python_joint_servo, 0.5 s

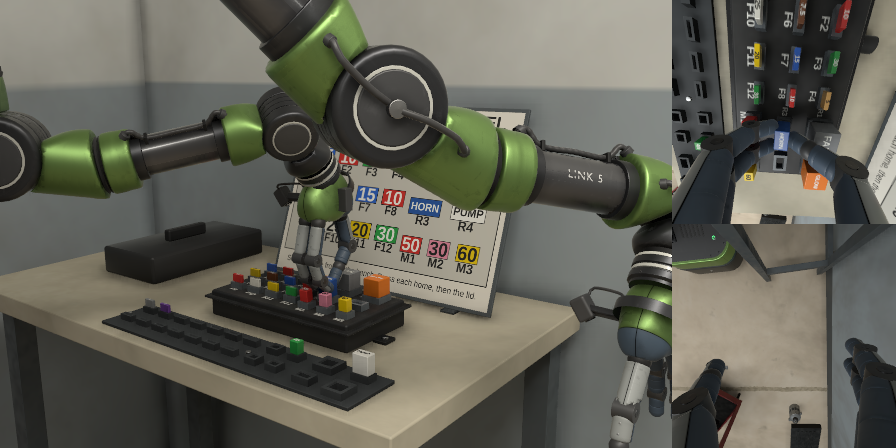R joints 34 37 42 -23 -112 -36, 493 -551 6, 0 0 -100, 100 0 0, 126, tips 0 -75 146, 12 74 147, -12 74 147. L joints -40 17 85 -27 -70 -135, 527 -99 73, 1 -2 -100, 100 3 1, 8, tips 0 11 143, 12 -15 146, -12 -15 146. Torso joints 752. Base. Camera -225 -773 376, 73 64 -22, 66 -75 -1
right.servo_j([0.598, 0.642, 0.727, -0.400, -1.948, -0.636])
right.gripper.move(0.126)
right.move_thumb(0.000, -0.075, 0.146)
right.move_index(0.012, 0.074, 0.147)
right.move_middle(-0.012, 0.074, 0.147)
left.servo_j([-0.704, 0.294, 1.475, -0.469, -1.230, -2.363])
left.gripper.move(0.008)
left.move_thumb(0.000, 0.011, 0.143)
left.move_index(0.012, -0.015, 0.146)
left.move_middle(-0.012, -0.015, 0.146)
torso.move(0.752)
base.move(0.000, 0.000, 0.000)

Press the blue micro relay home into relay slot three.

right.servo_j([0.599, 0.637, 0.739, -0.401, -1.951, -0.638])
left.servo_j([-0.706, 0.290, 1.488, -0.472, -1.235, -2.364])
left.gripper.move(0.000)
left.move_thumb(0.000, 0.010, 0.143)
left.move_index(0.012, -0.014, 0.146)
left.move_middle(-0.012, -0.014, 0.146)
